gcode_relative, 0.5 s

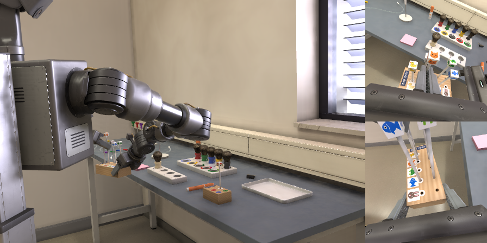R 617 -32 73, 35 67 -65, 88 -47 0, 70. L 649 43 171, 71 -41 -57, -47 -88 4, 4. Camera -829 -696 478, 96 26 -13, 25 -97 -5

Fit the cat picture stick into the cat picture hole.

T1 G91 G1 X0.0 Y0.0 Z0.0 A0.0 B0.0 C0.0 S60.0
T2 G91 G1 X0.5 Y0.4 Z-6.1 A0.0 B0.0 C0.0 S0.0
